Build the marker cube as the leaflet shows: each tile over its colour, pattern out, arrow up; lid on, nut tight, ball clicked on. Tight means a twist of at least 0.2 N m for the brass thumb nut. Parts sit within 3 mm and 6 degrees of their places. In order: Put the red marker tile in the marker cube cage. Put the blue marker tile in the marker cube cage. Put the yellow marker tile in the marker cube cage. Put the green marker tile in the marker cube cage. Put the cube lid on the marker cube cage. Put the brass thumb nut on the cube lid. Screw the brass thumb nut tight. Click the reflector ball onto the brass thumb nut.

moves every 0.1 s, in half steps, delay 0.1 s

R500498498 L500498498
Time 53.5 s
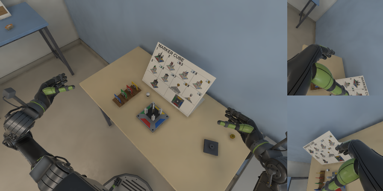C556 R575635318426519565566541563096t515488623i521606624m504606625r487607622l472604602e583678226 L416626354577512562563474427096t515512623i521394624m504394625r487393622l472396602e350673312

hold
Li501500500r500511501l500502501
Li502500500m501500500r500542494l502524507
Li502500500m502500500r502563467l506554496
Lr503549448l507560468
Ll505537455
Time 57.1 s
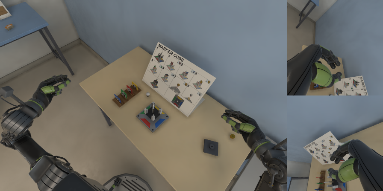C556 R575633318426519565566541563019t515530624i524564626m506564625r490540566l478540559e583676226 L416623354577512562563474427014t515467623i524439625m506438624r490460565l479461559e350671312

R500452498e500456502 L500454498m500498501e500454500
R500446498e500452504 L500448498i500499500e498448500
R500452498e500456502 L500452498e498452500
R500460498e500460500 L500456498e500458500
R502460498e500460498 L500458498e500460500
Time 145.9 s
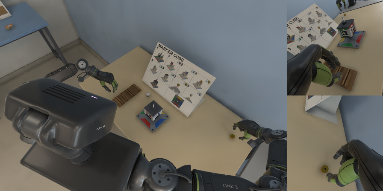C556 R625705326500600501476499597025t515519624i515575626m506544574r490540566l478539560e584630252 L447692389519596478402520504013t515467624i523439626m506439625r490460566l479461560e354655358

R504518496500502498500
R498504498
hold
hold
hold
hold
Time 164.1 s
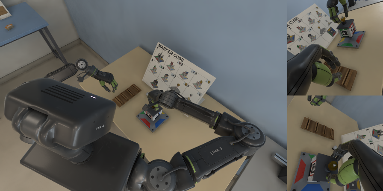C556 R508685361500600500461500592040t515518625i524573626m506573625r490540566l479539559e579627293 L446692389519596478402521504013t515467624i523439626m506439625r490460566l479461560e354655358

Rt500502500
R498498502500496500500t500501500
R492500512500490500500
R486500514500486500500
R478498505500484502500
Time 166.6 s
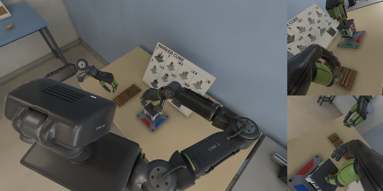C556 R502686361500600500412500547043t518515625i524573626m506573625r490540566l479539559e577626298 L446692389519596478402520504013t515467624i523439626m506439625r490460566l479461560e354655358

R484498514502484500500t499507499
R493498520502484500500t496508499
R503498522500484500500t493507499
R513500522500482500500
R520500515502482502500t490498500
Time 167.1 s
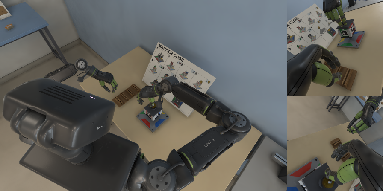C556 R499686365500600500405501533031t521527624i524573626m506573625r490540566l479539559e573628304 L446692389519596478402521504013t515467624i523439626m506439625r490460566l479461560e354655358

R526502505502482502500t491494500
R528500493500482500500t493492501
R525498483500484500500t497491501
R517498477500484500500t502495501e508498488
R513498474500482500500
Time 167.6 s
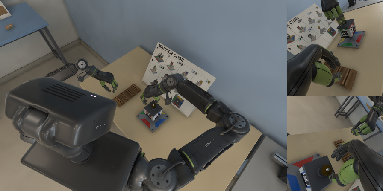C556 R505686365500600500401500517038t510520624i524573626m506573625r490540566l479539559e573631304 L446692389519596478402520504013t515467624i523439626m506439625r490460566l479461560e354655358

R507498472500482500500t505499500
R497500470500484500500t506500500
R487498472500484500500t504502500
R479498477500484500500t503503500
R474498487500482500500t502505500
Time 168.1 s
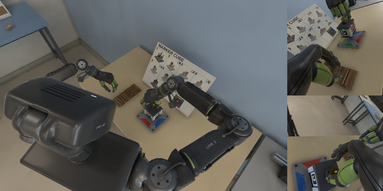C556 R504686358500600500400500501042t516517625i524573626m506573625r490540566l479539559e574631302 L446692389519596478402520504013t515467624i523439626m506439625r490460566l479461560e354655358

R472498497500482500500
R476498507500484500500t499505500
R482498515500484500500t497503500
R491498520500484500500t494503500
R501500524500482500500t492501499
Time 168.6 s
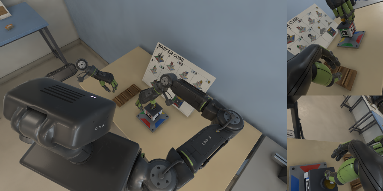C556 R498686358500600500401500485035t521523625i524573626m506573625r490540566l479539559e570632308 L446692389519596478402521504013t515467624i523439626m506439625r490460566l479461560e354655358

R511500524502482500500t491498500
R521500519502484500500t493494500e487496518
R528500509500484502500t496492501
R530498499500482502500t501496500
R528498487500482500500t503498500
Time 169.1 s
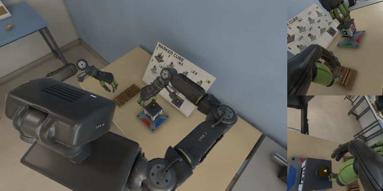C556 R502686363499600500405499469037t512521624i524573626m506573625r490540566l479539559e567632313 L446692389519596478402521504013t515467624i523439626m506439625r490460566l479461560e354656358

R523498481500484500500t503500500
R521498483500484500500
R522496493500482500500t503502500
R516496502500486500500
R508498502
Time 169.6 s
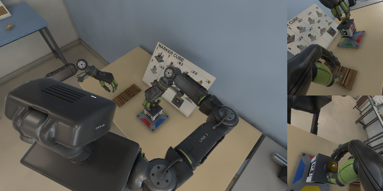C556 R508686361499600500411499455038t515520624i524573626m506573625r490540566l479539559e567633312 L446692389519596478402521504013t515467624i523439626m506439625r490460566l479461560e354655358

hold
hold
hold
R492500490
R486500484
R491500476
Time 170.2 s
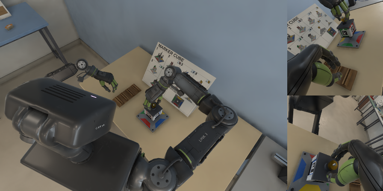C556 R508686361500600500412500453038t515521624i524573626m506573625r490540566l479539559e567633312 L446692389519596478402521504013t515467624i523439626m506439625r490460566l479461560e354655358

R497500470
R493500468t501503500e510496488
R485498472e504492496
R475498483t501506500e498500502
R472498493t500507500e492502510
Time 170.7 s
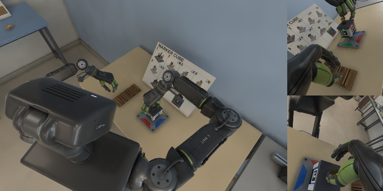C556 R505687355500600500412500453042t516516625i524573626m506573625r490540566l479539559e569632310 L446692389519596478402521504013t515467624i523439626m506439625r490460566l479461560e354655358

R472498505
R476498515t497503499
R485498524t495502499
R495498528t493499500
R507500530t492495501
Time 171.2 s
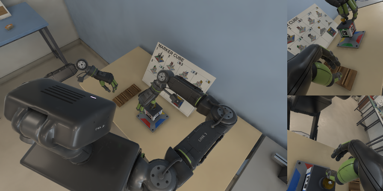C556 R499686356500600499411499454031t520527624i524573626m506573625r490540566l479539559e566633314 L446692389519596478402521504013t515467624i523439626m506439625r490460566l479461560e354655358

R519500525t493492501
R528500515t497490501
R530498501t499493500
R528498489t501495500
R523498483t503499500
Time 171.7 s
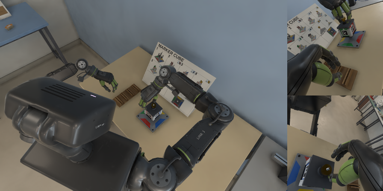C556 R503687362499600500412499453038t511520624i524573626m506573625r490540566l479539559e565633315 L446692389519596478402521504013t515467624i523439626m506439625r490460566l479461560e354655358

R522498491t504501500
R520496501t504502500
R514498504t502502500
hold
hold
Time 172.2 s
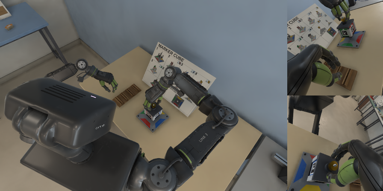C556 R509686361499600500412499453039t515519624i524573626m506573625r490540566l479539559e567633312 L446692389519596478402521504013t515467624i523439626m506439625r490460566l479461560e354655358

hold
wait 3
Rt500505500i500494500m500495500
hold
Ri500494500m500495500
Rt500504500i500494500m500495500
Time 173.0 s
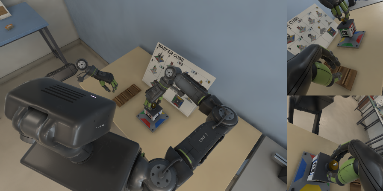C556 R509686361500600500411500453031t515523624i524569626m506570625r490540566l479539559e567633312 L446692389519596478402521504013t515467624i523439626m506439625r490460566l479461560e354655358

Rt500504500i500494500m500495500
Rt500504500i500494500m500495500
Rt500504500i500493500m500495500
Rt500499500i500499499m500495500
Rt500507498i499495498m500497498
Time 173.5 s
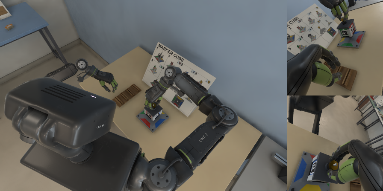C556 R509686361500600500412499453020t515527625i524562626m506563626r490540566l479539559e567633312 L446692389519596478402521504013t515467624i523439626m506439625r490460566l479461560e354655358

Rt501519494i498490496m500493496r500500498l500501498
Rt503528490i497485495m499489494r500500497l501500497
Rt502522493i498488496m499491496r500500497l501500497
R500498498500512500500r500500497l501501498
R500498498500532498500i497487496m500490496r500500497l500500498e517494477
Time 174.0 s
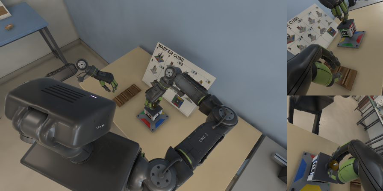C556 R509687361500600500411499453017t516529624i524561626m506562625r490540563l479539556e567633312 L446692389519596478402521504013t515467624i523439626m506439625r490460566l479461560e354655358

R500498498502544498500t502522493r500500497l500500498
R500498498502548500500t503524492i497487495m500489495r500500497l500500498
R500498500500550500500t504525491m499488495r500501497l500501498
R502498500500550500500t506528489i498487494m499486493l500501498e521490467
R502498500502550500500t507529488i497486494r500501498
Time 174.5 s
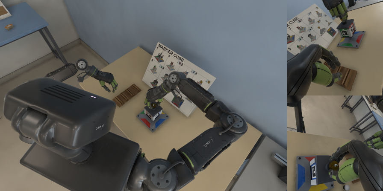C556 R509686360500600500401500489016t513529624i524559625m507562625r490540559l479540553e573632304 L446692389519596478402521504013t515467624i523439626m506439625r490460566l479461560e354655358

R502498500502550500500i497487495m499485493l500501499
R502498500500550500500r499501499l500501499
R502498502500550500500
R500498502500540500500e511482480
R502496502502520498500t509528489r500502499
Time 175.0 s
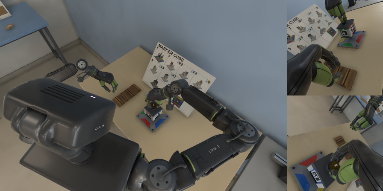C556 R508687360500600500405500530015t512530623i523558625m506563625r490542557l478541551e578630296 L446692389519596478402521504013t515467624i523439626m506439625r490460566l479461560e354655358

hold
hold
R504498502500524500500
R504498502500546498500
R504498502500554498500
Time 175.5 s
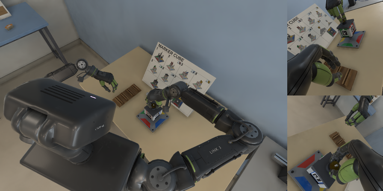C556 R508686360499600500412500548015t512530623i523557625m506563625r490543556l478541551e579627294 L446692389519596478402521504013t515467624i523439626m506439625r490460566l479461560e354655358

R506498502500552498500t510529489m499483492
R506498502502534498500
hold
Rt513529489i498489496
hold
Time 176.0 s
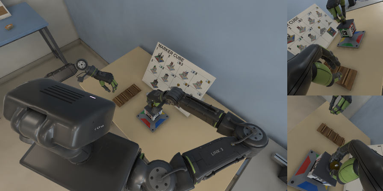C556 R508686360500600500432500574015t511530623i524557625m506564625r490543556l478541551e580625291 L446692389519596478402521504013t515467624i523439626m506439625r490460566l479461560e354655358

R504498502500506498500
R504498502500520498500
R504498502500534498500
R504498502500542498500t514528488i496488495m499481491
R504498502500542498500
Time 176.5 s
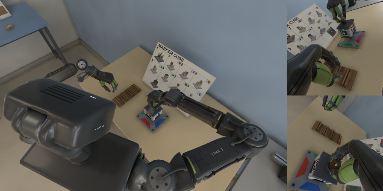C556 R508686360500600500445500584014t511531623i525557625m506564625r490543556l478541551e580625291 L446692389519596478402521504013t515467624i523439626m506439625r490460566l479461560e354655358

R506498502502528498500
R508498504t511528489i497487495m501479491
Rt494518492m502483493
Rt492514494i498488495
Rt491512495i497489495m501486494
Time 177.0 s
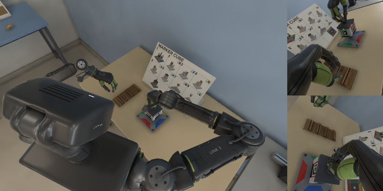C556 R507686361499600501458499591000t527546619i524554624m505560625r490543556l478541551e579627293 L446692389519596478402521504013t515467624i523439626m506439625r490460566l479461560e354655358

Rt490506499i498492498m500489496
R512498498t490501500i499494498m500490496
R510488498t489498502i499495499m500492497
R508478498t489496501i499497498m500493497
R504468500500500500500t489496501i499497499m500493497e498478502 Le500500500
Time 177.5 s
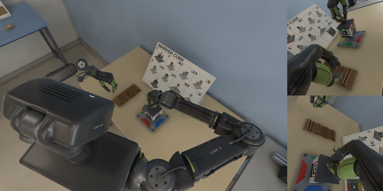C556 R507685361499600500459499591000t526543621i524554625m506562626r490543556l478541551e579627293 L446692389519596478402521504013t515467624i523439626m506439625r490460566l479461560e354655358

R504468500t490496501i500498499m500494497r500499501
R502480498m500496499l500500501
Rt498498501r500499502l501499502
Rt499496502i500503502m500502502r500498505l501498505
Rt499501502i500499502m500497501r500498509l501498508
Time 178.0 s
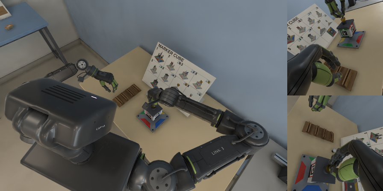C556 R507680361499600500459499591002t516537623i523552624m506556625r490542558l478541553e579623293 L446692389519596478402520504013t515467624i523439626m506439625r490460566l479461560e354655358

Rt499503501
Rt500501500i500499500m501500500
Rt500486500i500516500m500516500
Rt500483500i501521500m500519500
Ri500517499
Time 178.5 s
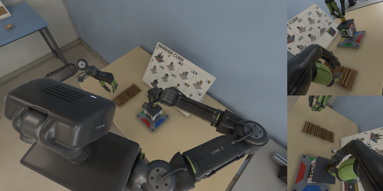C556 R507680361500600500459499591016t515530625i523559627m506563626r490540566l479539560e579623293 L446692389519596478402521504013t515467624i523439626m506439625r490460566l479461560e354655358

hold
Rm500501500
hold
hold
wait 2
R500498498500478500500
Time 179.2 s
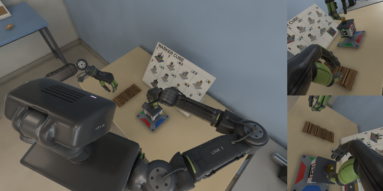C556 R507680361500600500459499591036t515521625i523572626m506572625r490540566l479539560e579623293 L446692389519596478402521504013t515467624i523439626m506439625r490460566l479461560e354655358

R500498498500454500500
R502498498500444502500
R500496498500448502500
R500496498502468502500
hold
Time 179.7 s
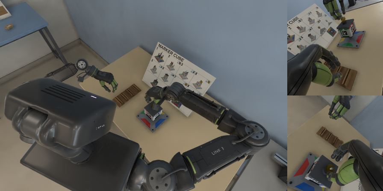C556 R507680361499600500427500569036t515521625i523572626m506572625r490540566l479539560e579623292 L446692389519596478402520504013t515467624i523439626m506439625r490460566l479461560e354655358

R500500496500498500500
hold
R500498498
R502498498
R506500496
R510504494500500498500
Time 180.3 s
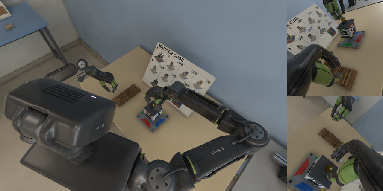C556 R507680361499600500426499567036t515521625i523572626m506572625r490540566l479539560e579623292 L446692389519596478402521504013t515467624i523439626m506439625r490460566l479461560e354655358

R508520494
R504532496
R500524498
hold
hold
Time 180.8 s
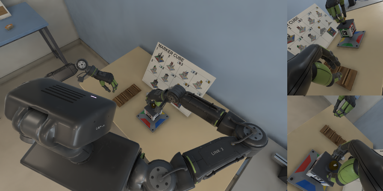C556 R508686361500600500426500567036t515521625i523572626m506572625r490540566l479539560e579626292 L446692389519596478402520504013t515467624i523439626m506439625r490460566l479461560e354655358

hold
Rt500506500i500493500m500495500
hold
Rt500506500i500493500m500495500
Rt500505500i500493500m500495500
Rt500505500i500493500m500495500
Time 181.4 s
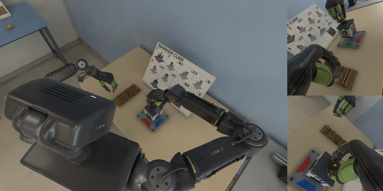C556 R508686361500600500426500567023t515527625i524564626m506567626r490540566l479539560e579626292 L446692389519596478402521504013t515467624i523439626m506439625r490460566l479461560e354655358

Rt500505500i500492500m500494500
Rt501511497i499493498m500495498r500500499l500500499
Rt502522492i498489495m500490495r500500497l500500497
Rt504532486i497485492m499486492
Rt504530487i497486493r500500497l501500497
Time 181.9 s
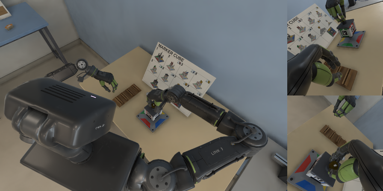C556 R508686361500600500426500567016t515530624i524559626m506564625r490540564l479539558e579626292 L446692389519596478402521504013t515467624i523439626m506439625r490460566l479461560e354655358

R500498498500510500500t504531487i497484494m499484493r500500497l501501497e500492500
R500498498500530500500
R500498498500544500500t503527490i497485495m500486495r500500497l500500498
R500498498500550498500t504524491i496487495m500487495l500500498
R502498500500550498500t506522493i496489496m500488496r500501497l500500498
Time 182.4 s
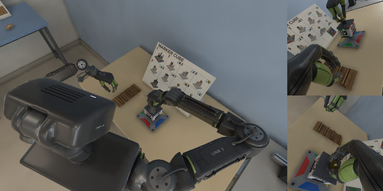C556 R508686360500600500443500582015t512532624i525558625m505564625r490540560l479540554e580625291 L446692389519596478402521504013t515467624i523439626m506439625r490460566l479461560e354655358

R502498500500550498500t509524491i496488495m500485494l500501498
R504498500502550500500t512528489i497486495m500484493r500501498
R506498502502550500500t513531487i497486494m500482492r500501498l500501499
R510498502500544498500t506529488i497488495m499481491l500501499
R510498500500532498500i497490496r499501499e491498520
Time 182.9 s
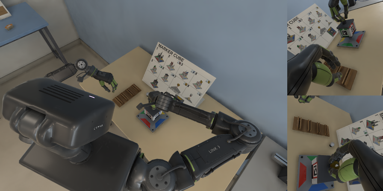C556 R507686360499600500484499599012t515533624i525554624m507565626r490542556l478541552e578628295 L446692389519596478402521504013t515467624i523439626m506439625r490460566l479461560e354655358

R504498498500490500500m498480491r499502499e506498492
Re508498486
Rt508529487i497493497r500501500
R504500498500500500500
hold
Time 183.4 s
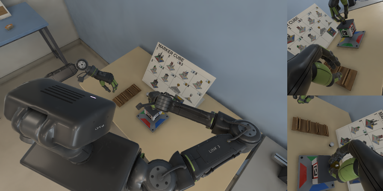C556 R507686360499600501482499598011t514533624i524553624m506566626r490543556l478542551e578628295 L446692389519596478402521504013t515467624i523439626m506439625r490460566l479461560e354656358

R506498500500508500500
R506498500500526500500
R506500500500542498500
R508500500498550498500t506527488m499478489
R510498498498542498500t499520492i499492497m499476489
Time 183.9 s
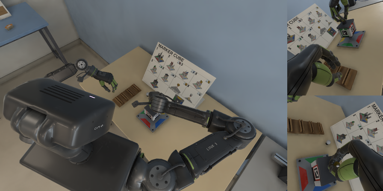C556 R506686361499600502502498600003t521541621i522551624m506565626r490543556l478542551e576630299 L446692389519596478402521504013t515467624i523439626m506439625r490460566l479461560e354655358

R512500494498524498500t497519491i498489495m499482492
Ri498487494
Rt496515493m498484493
hold
Rt496509496i497488495m499485494
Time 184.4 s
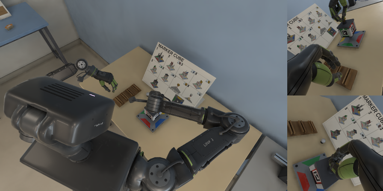C556 R506686362498600502516498599000t522549619i524555625m507562626r490543556l478542551e574631303 L446692389519596478402521504013t515467624i523439626m506439625r490460566l479461560e354655358

R512500488t495503499i497490496m499488495
R510498488t494498501i497492497m499490496
R508490490t493496502i498493498m499492497
R504482490t493494502i499494498m499493497
R502478492t493494502i499495498m499493497
R498478496500500500500t494495502i499496499r500499501l500500501
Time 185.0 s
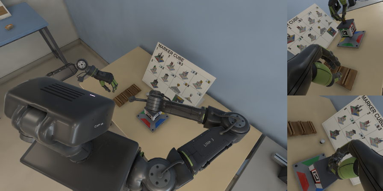C556 R506684361499600502517499599000t522545621i524555626m507564627r490543556l478542551e574630303 L446692389519596478402521504013t515467624i523439626m506439625r490460566l479461560e354655358

R494478498t496496501i499498499m499495498r500499502
R492482500t499497501r500499502l501499502e494484510
Ri500500501r500499502l501499502
Rt499500501i501499501m500497501r500498508l501498507
Rt499501501
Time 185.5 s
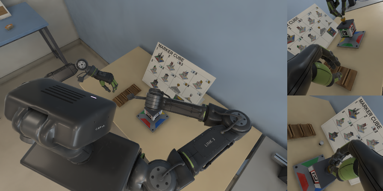C556 R505679362499600502517498598001t516538623i523552625m506557624r490542558l478541553e573627305 L446692389519596478402521504013t515467624i523439626m506439625r490460566l479461560e354655358

Rt500502501i500498500m500497501
Rt500486501i500515501m500514500r500500502
Rt500482501i500519501m500516500
Rt500485500i500516500m500515500 L500498498
Ri500510499
